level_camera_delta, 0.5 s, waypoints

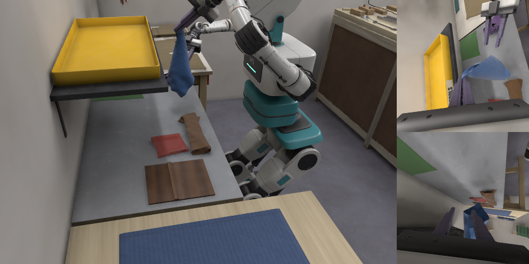R -91 577 1434, -36 42 -84, 93 8 -36, 49. L -78 361 1271, -72 67 16, 69 71 15, 2. Base. Camera 756, 1 56 83, 100 -1 0

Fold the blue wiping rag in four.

L500500500500500500498 B500500500
